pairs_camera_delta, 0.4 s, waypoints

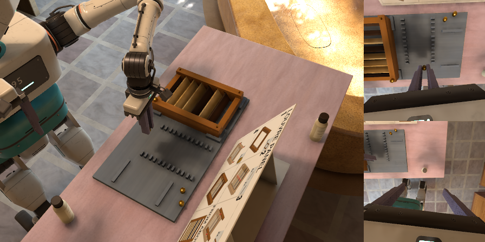R -383 63 840, 3 61 79, -64 62 -45, 128. L -105 19 1135, 3 62 79, -41 73 -55, 15. Base. Camera 1023, -3 -61 -79

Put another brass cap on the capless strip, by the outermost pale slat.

R: position x=+0 y=+0 z=+0 rotation rx=-0.1 ry=+0.0 rz=+0.0 | L: position x=+45 y=-114 z=+80 rotation rx=+0.5 ry=-0.1 rz=-0.1 grip=-15 | base forward=+0 left=+0 turn_left=+0.0
